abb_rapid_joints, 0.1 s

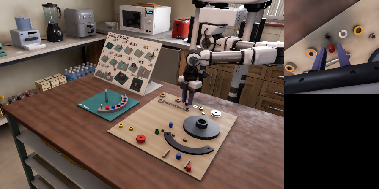R joints -73 95 93 136 89 84 -44, 573 30 32, 0 1 -100, 32 95 0, 27. Torso joints 661. Base. Camera 1441 361 536, -73 -51 -46, -58 81 2
MoveAbsJ [-72.9,95.0,93.2,136.1,88.9,84.5,-44.3], vmax, fine, tool0;
g_MoveTo 27.2;
Set_torso [660.8];
Set_base [0.0,0.0,0.0];

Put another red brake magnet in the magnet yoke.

g_MoveTo 0.2;
